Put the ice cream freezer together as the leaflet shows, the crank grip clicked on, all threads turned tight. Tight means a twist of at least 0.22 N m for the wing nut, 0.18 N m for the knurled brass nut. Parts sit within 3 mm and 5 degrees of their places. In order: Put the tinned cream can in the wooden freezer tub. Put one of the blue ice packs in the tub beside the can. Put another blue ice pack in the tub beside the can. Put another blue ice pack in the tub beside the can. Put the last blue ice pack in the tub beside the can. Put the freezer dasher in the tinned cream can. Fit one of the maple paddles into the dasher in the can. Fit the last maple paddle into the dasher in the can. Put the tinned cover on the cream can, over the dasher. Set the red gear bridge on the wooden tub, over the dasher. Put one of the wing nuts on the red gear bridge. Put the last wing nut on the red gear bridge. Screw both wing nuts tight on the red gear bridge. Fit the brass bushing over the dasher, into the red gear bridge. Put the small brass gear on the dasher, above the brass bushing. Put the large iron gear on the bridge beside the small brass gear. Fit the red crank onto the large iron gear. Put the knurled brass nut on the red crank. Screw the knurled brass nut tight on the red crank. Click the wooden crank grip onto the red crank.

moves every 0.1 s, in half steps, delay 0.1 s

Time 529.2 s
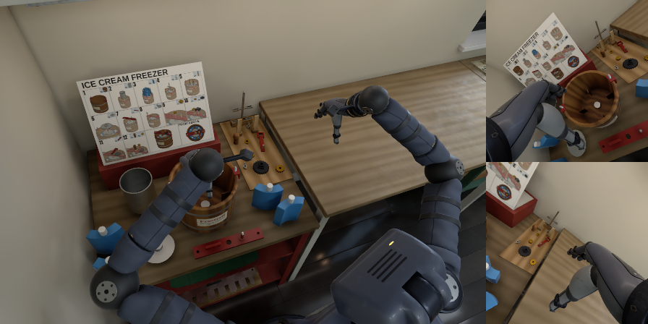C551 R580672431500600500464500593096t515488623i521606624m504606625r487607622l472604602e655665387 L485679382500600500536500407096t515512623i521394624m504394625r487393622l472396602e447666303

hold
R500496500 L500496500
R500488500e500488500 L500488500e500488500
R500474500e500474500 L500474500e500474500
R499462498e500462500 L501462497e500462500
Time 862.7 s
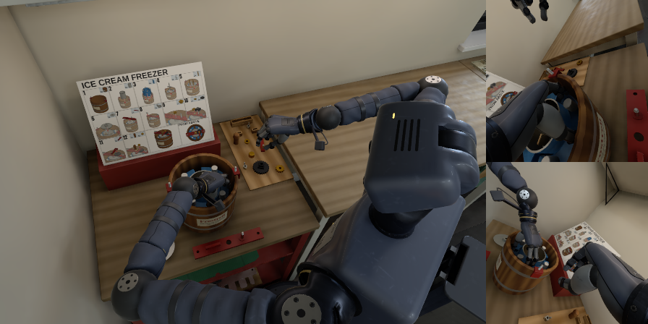C551 R530687422458591503410457507006t515532625i515562626m506544574r490540566l478539559e649638439 L495725397510599509447513416084t515503625i524404626m506404625r490460566l478461560e460664298

L501504504m500498500
L503504503
L503504503
L503504503t500496500i499502500m500502500
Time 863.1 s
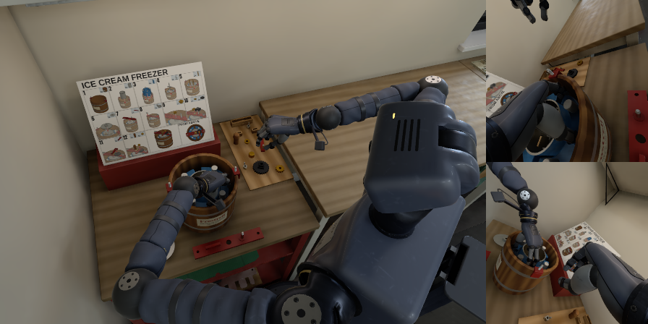C551 R530687422458591503410457507006t515532625i515562626m506544574r490540566l478539559e649638439 L496725398510599509447513416085t515504625i524404626m506404625r490460566l478461560e460664299

L503504503t500489501i499505501m500506500r500500498l501499498
L503504503t500483502i499508501m500509500r500500497
L503504503t500488502i500504501m500507501l501499497
L504504505t501492501i500502500r500500497
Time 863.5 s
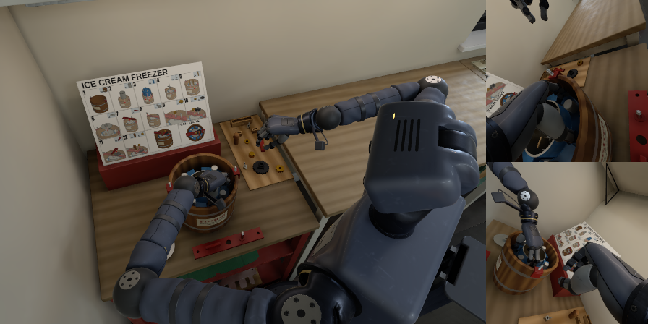C551 R530687422458591503410457507006t515532625i515562626m506544574r490540566l478539559e649638439 L496725398510599509447513416079t514501625i523408626m506405625r490460564l479460558e460664299

Lt501497500i500499499m500503500r500500497l500500498
Lt501498500i500498499m500501500r500500497l500500498
Lt501499500i500497500r500499498l500500498
Lt501499500i500497500
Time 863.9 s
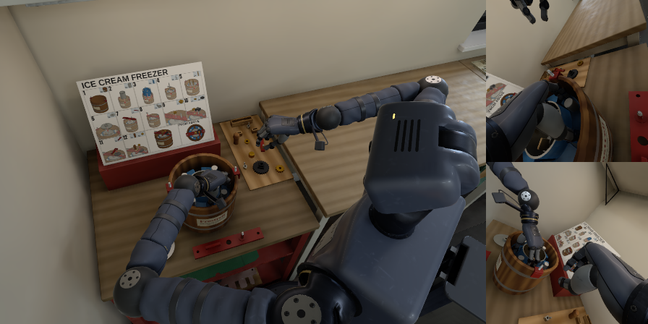C551 R530687422458591503410457507006t515532625i515562626m506544574r490540566l478539559e649638439 L496725399510599509447513416076t514500625i523410626m507407625r490460561l479460556e460664300

Lt501500500m500499501r499499501
L502504499l500500501
L499504498t501500500i500499500r500500502l500500502
L499506496r500501502
L499506496
L499506496r500500502l501501501
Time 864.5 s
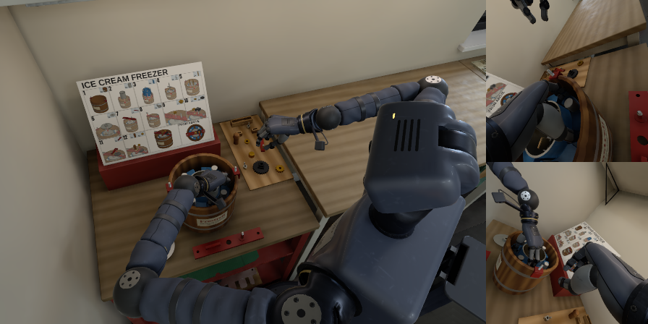C551 R530687422458591503410457507006t515532625i515562626m506544574r490540566l478539559e649638439 L496725398510599510447513416079t514501625i523406626m507407625r490459562l478460556e460664299

L499504496
L501504496
L501504496i500499500m500497500l500500501
L501504496
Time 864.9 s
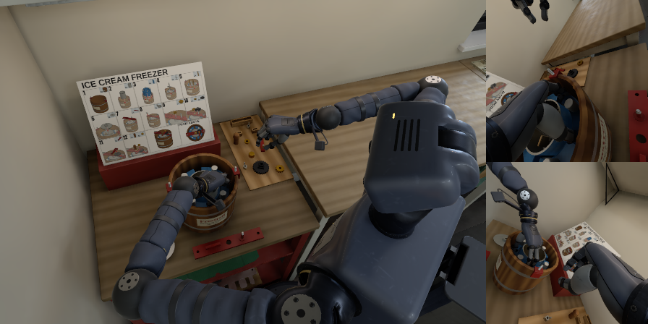C551 R530687422458591503410457507006t515532625i515562626m506544574r490540566l478539559e649638439 L495725398510599510447513416080t515501625i523406626m506407625r490459564l479461557e460664298

L499504496
L499504496
Lt500502500i500499500r500500502l500500502
hold
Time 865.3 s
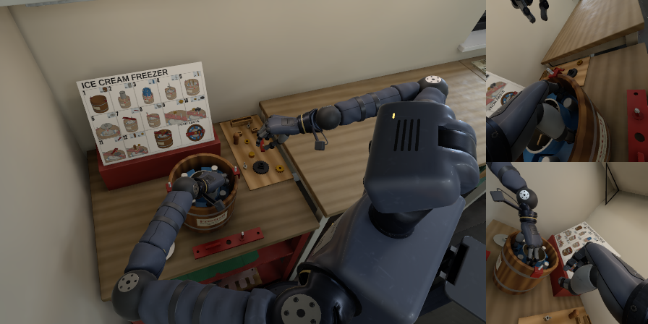C551 R530687422458591503410457507006t515532625i515562626m506544574r490540566l478539559e649638439 L495725397510599509447513416082t515501625i523405626m506403625r490459564l479461558e460664298

Lm500500501
Lr500501501
L502498499
L502494499
L501492502
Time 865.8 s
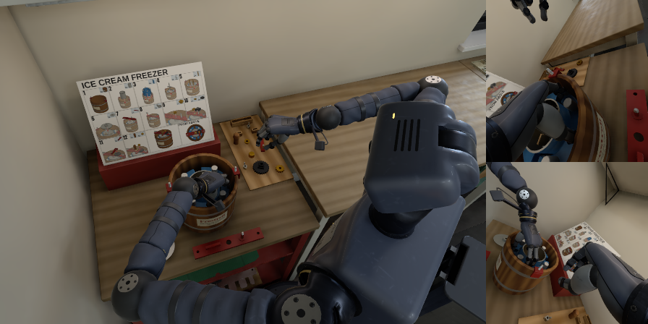C551 R530687422458591503410457507006t515532625i515562626m506544574r490540566l478539559e649638439 L495725397510599509447513416084t515503625i524404626m506403626r490460566l478461560e459664298

L501492504
L504494505
L504498507
hold
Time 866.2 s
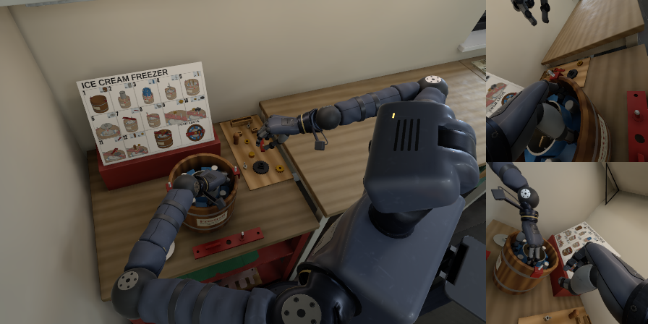C551 R530687422458591503410457507006t515532625i515562626m506544574r490540566l478539559e649638439 L496724398509599509447512416084t515503625i524404626m506403626r490460566l478461560e459663299

L501504502
L500506500
L500506500t501498500
hold
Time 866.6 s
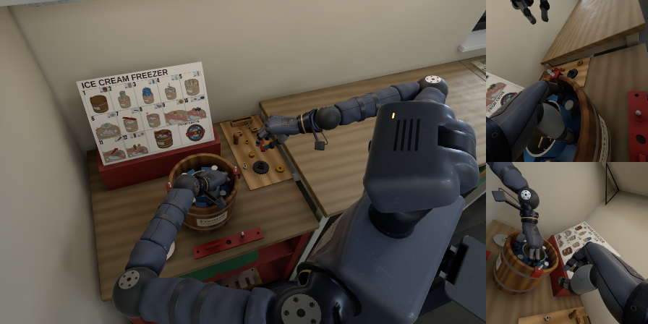C551 R530687422458591503410457507006t515532625i515562626m506544574r490540566l478539559e649638439 L496725398509599509447512416085t515504625i524404626m506403626r490460566l478461560e460664299

L503502501
hold
L503500501
L503500503t501498500
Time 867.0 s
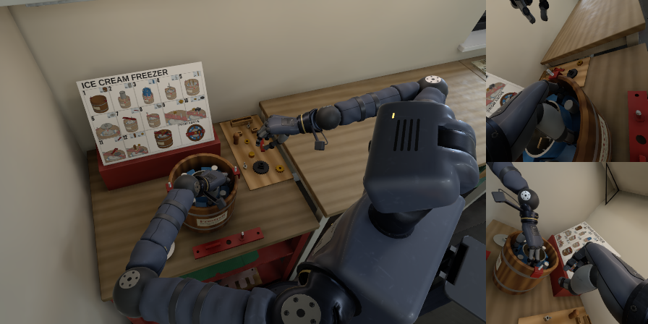C551 R530687422458591503410457507006t515532625i515562626m506544574r490540566l478539559e649638439 L496725398509599509447512416085t515504624i524404626m506403626r490460566l478461560e460664299

hold
L501500504t500497500
L501500504
Lm500500499
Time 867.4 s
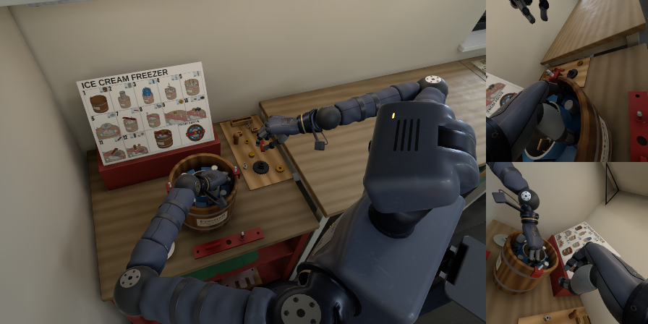C551 R530687422458591503410457507006t515532625i515562626m506544574r490540566l478539559e649638439 L496725399509599509447512416085t515504624i524404626m506403626r490460566l478461560e460664300

L501500504t500497501
hold
hold
hold
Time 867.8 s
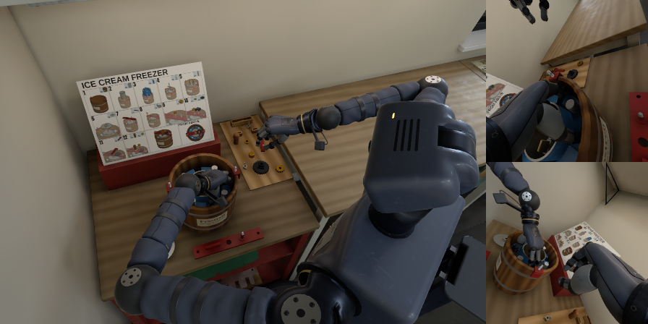C551 R530687422458591503410457507006t515532625i515562626m506544574r490540566l478539559e649638439 L497725399509599509447512416084t515503624i524404626m506403625r490460566l478461560e460664301

hold
L500502500t500497500
hold
L500504500
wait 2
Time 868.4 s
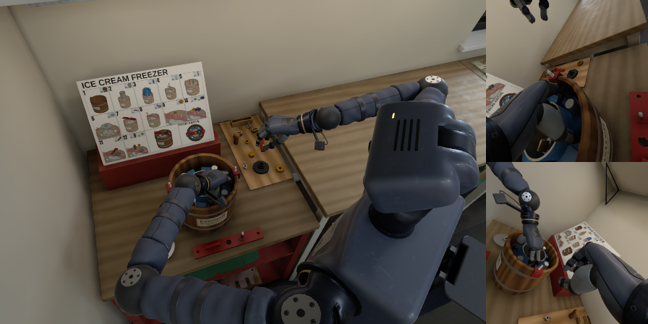C551 R530687422458591503410457507006t515532625i515562626m506544574r490540566l478539559e649638439 L496726399509599509447512416083t515502624i523404626m506403625r490460566l478461560e460664301

L500502500
L500504500t501499501
Li500500499
hold
hold
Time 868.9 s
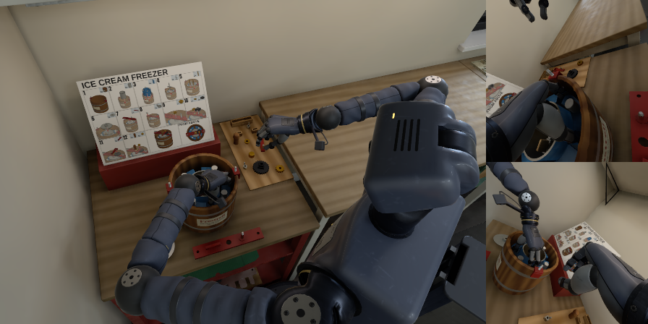C551 R530687422458591503410457507006t515532625i515562626m506544574r490540566l478539559e649638439 L496726399510599509447513416084t515503625i523404625m506403625r490460566l478461560e460665301

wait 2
L499500498i501500500
L499500496t500498500
hold
L499502496i500500501
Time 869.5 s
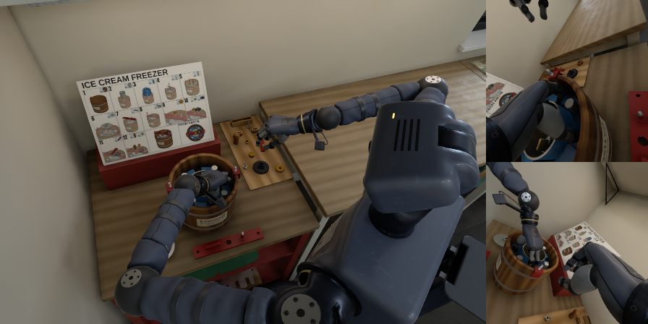C551 R530687422458591503410457507006t515532625i515562626m506544574r490540566l478539559e649638439 L496726399510599509447513416084t515502625i524404625m506403625r490460566l478461560e460665300

hold
L499500498
Lt501500500
Li499501500
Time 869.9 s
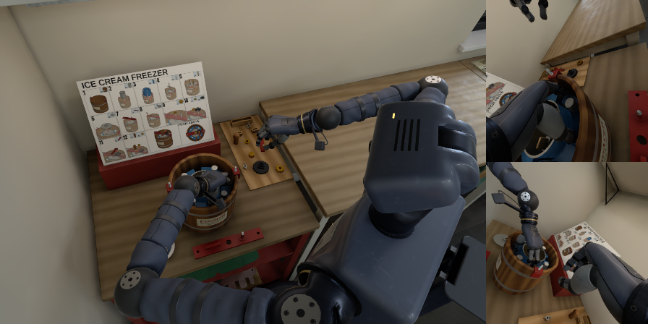C551 R530687422458591503410457507006t515532625i515562626m506544574r490540566l478539559e649638439 L496726398510599509447513416083t515502625i524403626m506403625r490460566l478461560e460665300

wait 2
L500500500
L500498500
L500496500
hold
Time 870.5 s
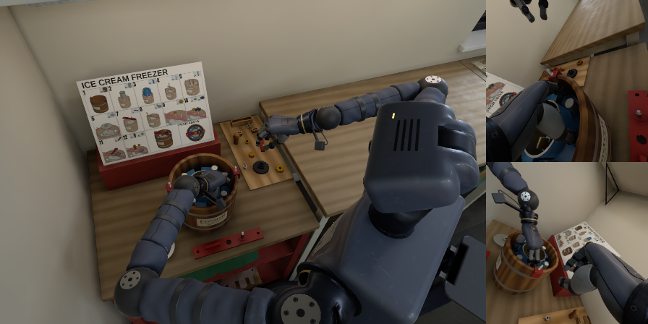C551 R530687422458591503410457507006t515532625i515562626m506544574r490540566l478539559e649638439 L496726398510599509447513416084t515503624i524404626m506403625r490460566l478461560e460665299

L500496500
L501494502
L501492502
L500492500e497488503
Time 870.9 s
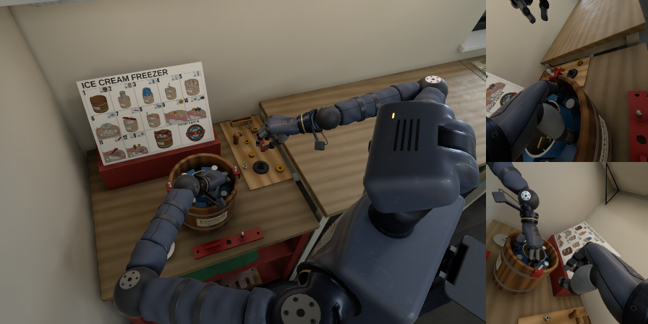C551 R530687422458591503410457507006t515532625i515562626m506544574r490540566l478539559e649638439 L496725398509599509447512416084t515503624i523404626m506403625r490460566l478461560e460664299

L500490500
L500488500
Lt500499500
hold
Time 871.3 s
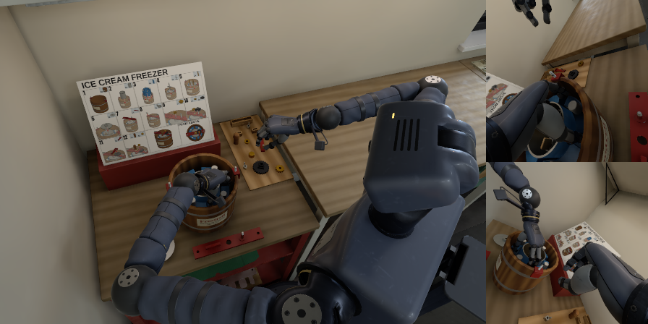C551 R530687422458591503410458507006t515532625i515562626m506544574r490540566l478539559e649638439 L496723399510599509447512416084t515503624i523404626m506403625r490460566l478461560e459662300

L500500500t500501500
Lt500501500
Lt500498500i500502500m500503501
L501500497t500494500r500500499l501500499
Lt500497500i500502500m500504500r500499500l501500500
L501500496t500498500m500501500
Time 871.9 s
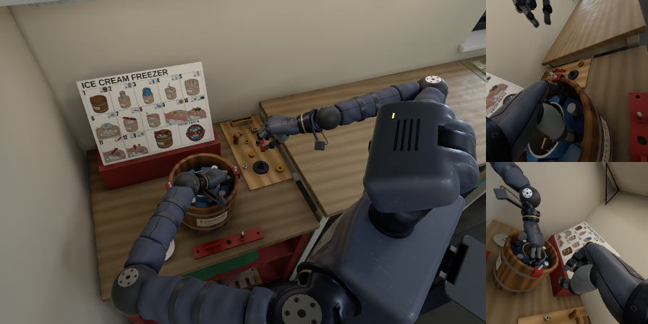C551 R530687422458591503410457507006t515532625i515562626m506544574r490540566l478539559e649638439 L496723398510599509447512416078t515499624i523406626m506406626r490460566l479461559e459662300

Lt500493500i500504500m500504499r500500499l500500499
L501502496t500496500m500505500r500501500l499500500
Lt500496500i500504500m500505500l500501500
L503500497t500502500i500504500m500505500r500500501l500500501
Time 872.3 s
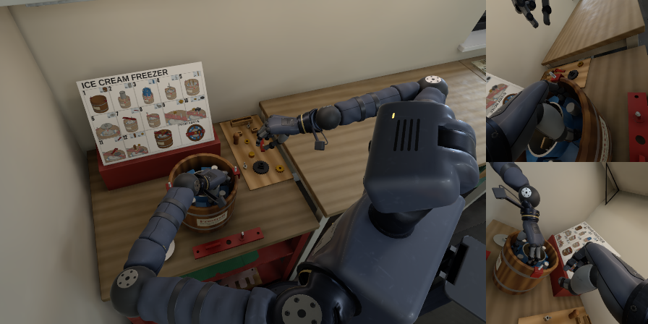C551 R530687422458591503410457507006t515532625i515562626m506544574r490540566l478539559e649638439 L496723398509599509447512416071t515496624i523409626m506410625r490460565l479461559e459662299

L503500497i500504500
Lt500499500i500499500m500501500
Lt500493500i500501500m500502500r500500499l500500499
L499504498t501487500i500503500m500504500r500500497l501500497
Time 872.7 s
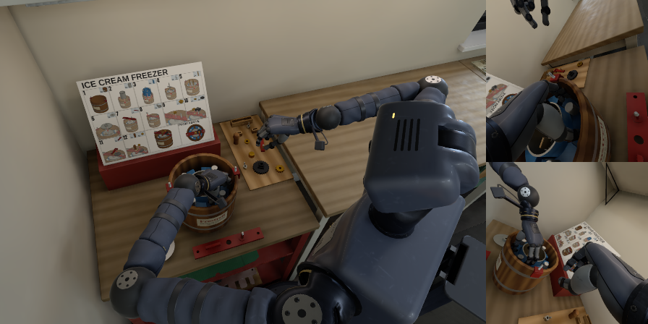C551 R530687422458591503410457507006t515532625i515562626m506544574r490540566l478539559e649638439 L496723397509599509447512416066t515495624i523412626m506414625r490460566l478461560e459662299

L500508500t501483499i500507500m500507499
L500508500i500506500r500500497l501499497
L503508501t500501500i500499500m500497501r500500502l500500502
L503510503t500503500r500500502l500500502
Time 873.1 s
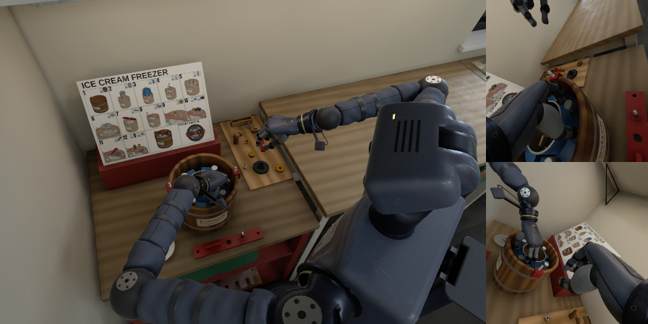C551 R530687422458590503410457507006t515532625i515562626m506544574r490540566l478539559e649638439 L496723397509599508447512416053t515488624i523418626m506420624r490460563l479460557e459662298

Lm500495501
Lt500503500r500500501l500500501
hold
hold
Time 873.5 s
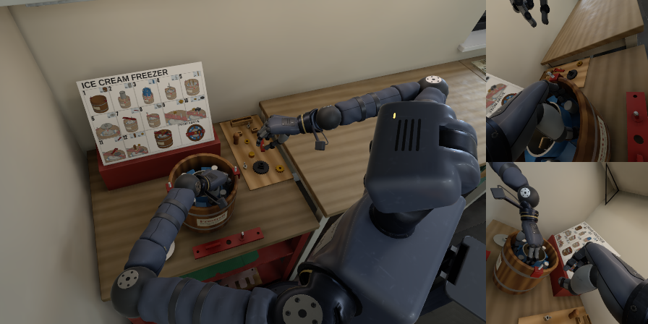C551 R530687422458590503410457507006t515532625i515562626m506544574r490540566l478539559e649638439 L496723397509599508447512416061t515492624i523415626m506415626r490460566l479461559e459662299

hold
hold
L499508498
L499506498t500502501
hold
L499504498
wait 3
L499504498
L500502500
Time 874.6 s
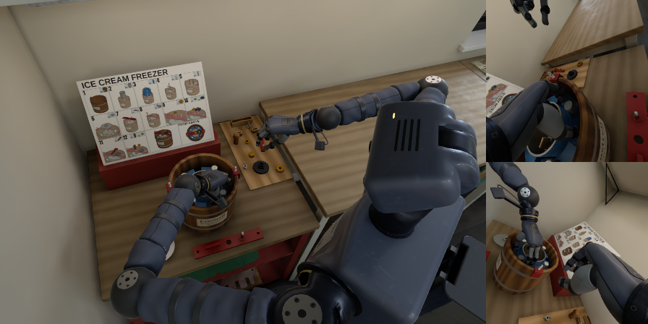C551 R530687422458590503410457507006t515532625i515562626m506544574r490540566l478539559e649638439 L497723397509599509447512416062t515492625i523415626m506415626r490460566l479461560e459662299

hold
L497500499t500503499
hold
L499498498t500502499
L500494500t500499500
L501492502t500498500
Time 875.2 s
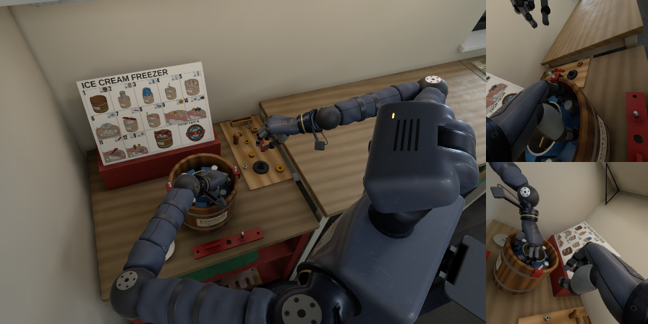C551 R530687422458591503410458507006t515532625i515562626m506544574r490540566l478539559e649638439 L496723397509599509447512416064t515494624i523415626m506415626r490460566l479461560e459662298

L501494502
L502496499
hold
hold
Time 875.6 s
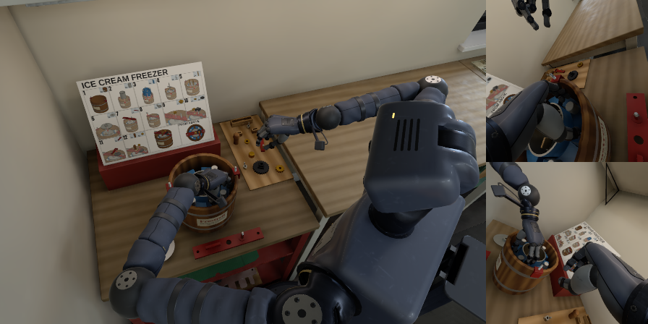C551 R530687422458591503410457507006t515532625i515562626m506544574r490540566l478539559e649638439 L496722397510599509447512416062t515492624i523415626m506415626r490460566l479461560e459662298

hold
L498482501
L500464500
L500454500
L502454499
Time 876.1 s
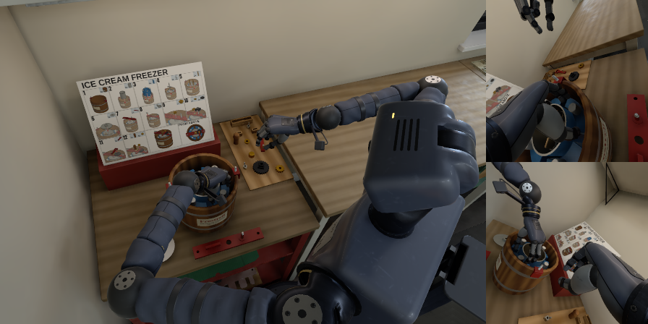C551 R530687422458591503410457507006t515532625i515562626m506544574r490540566l478539559e649638439 L496718397509599509447512416062t515492624i523415626m506415626r490460566l479461560e458660298

L500456500
L500464500e495472504
L500478500e497482503
hold
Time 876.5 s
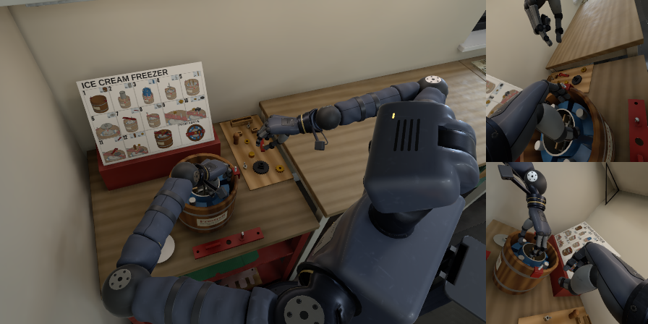C551 R530687422458591503410458507006t515532625i515562626m506544574r490540566l478539559e649638439 L496708397509599509447512416062t515492624i523415626m506415626r490460566l479461560e457654298

hold
hold
L478498486498494501500t500495501i500504500m500504500
L456494470499486503500t500488501i500511500m500511500
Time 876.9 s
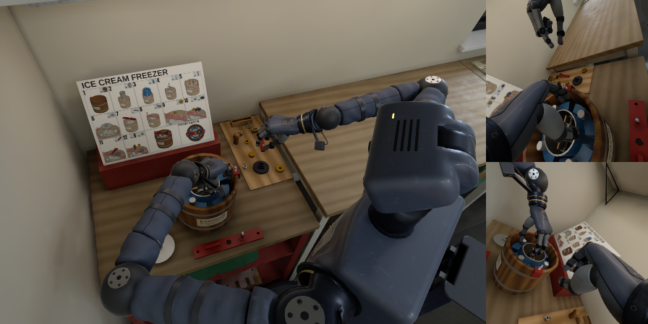C551 R530687422458591503410458507006t515532625i515562626m506544574r490540566l478539559e649638439 L496708397509599508447512416062t515492624i523415626m506415626r490460566l479461560e457654297

L432494455499478503500t500495500i500501500m500502499
L418498445497474503500t500499500i500501500m500502500
L413500441495470504500t500497500i500504500m500504500e493480429
L413500443495468504500t500497500i500505500m500505500e496478432
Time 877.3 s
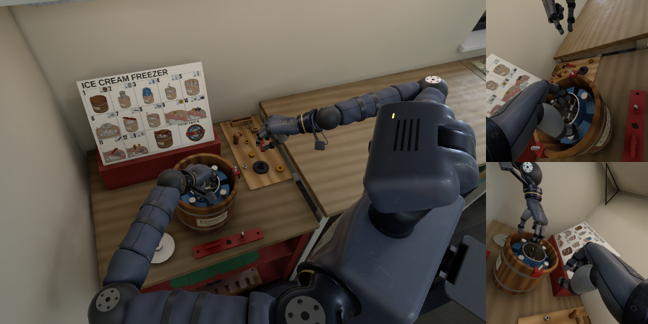C551 R530687422458590503410457507006t515532625i515562626m506544574r490540566l478539559e649638439 L480707387506600508462509408051t515486625i523419626m506420625r490460566l479461560e455651282

L413502443494470502500t500496500i500505500m500505500e500484437
L414506445496474501500t500496499i500503499m500503499e503492440
L422528450496474501500t501490498i500506499m500505499r500499498l500500498
L435554457494472502500t500497500i500502500m500501500r500499500l501500500
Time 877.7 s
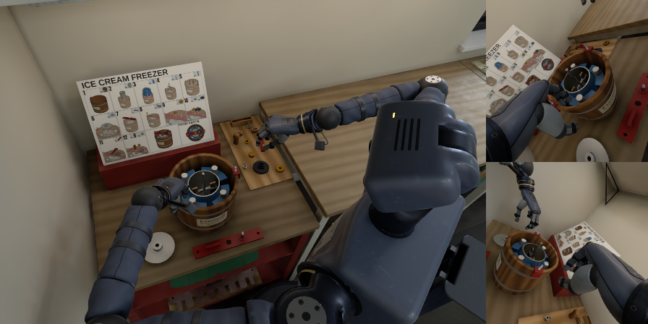C551 R530687422458590503410457507006t515532625i515562626m506544574r490540566l478539559e649638439 L464708376503600506481506402040t515481625i523426626m506426625r490460566l479461560e455649272

L445576464494470502500t500502500i500499500m500499500l500500501
L452588472495468504500m500498501l500500501
L458592474495470504500
L462590475494472502500e505528503
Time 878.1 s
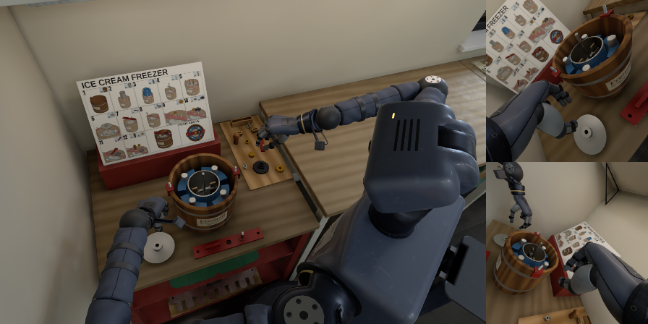C551 R530687422458591503410457507006t515532625i515562626m506544574r490540566l478539559e649638439 L451723368501600503503503400037t515479624i523427625m506427625r490459566l479461560e456653266

L473578482496480501500e504524507
L484558491498490501500
L494532496501496502500
L497510499501498502500
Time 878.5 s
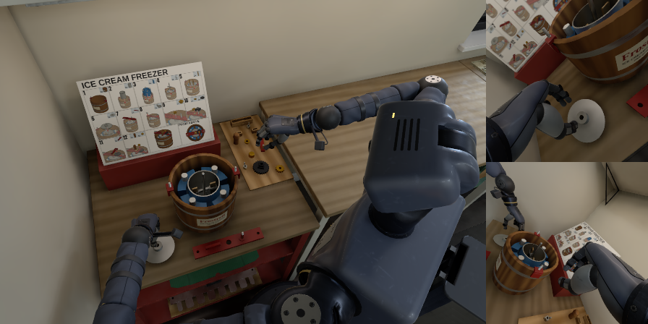C551 R530687422458591503410457507006t515532625i515562626m506544574r490540566l478539559e649638439 L445739364500600500518500402039t515480624i523426625m506426626r490459566l479461560e457659268

hold
hold
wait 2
L500498500
hold
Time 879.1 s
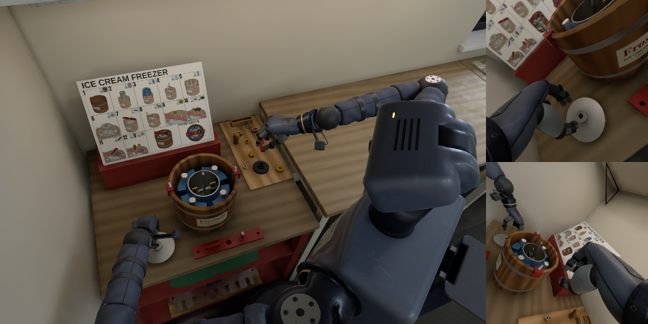C551 R530687422458591503410458507006t515532625i515562626m506544574r490540566l478539559e649638439 L445740364500600500519500402039t515480624i523426625m506426626r490459566l479461560e457660268

L500498500
hold
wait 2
L501524497
L501548497
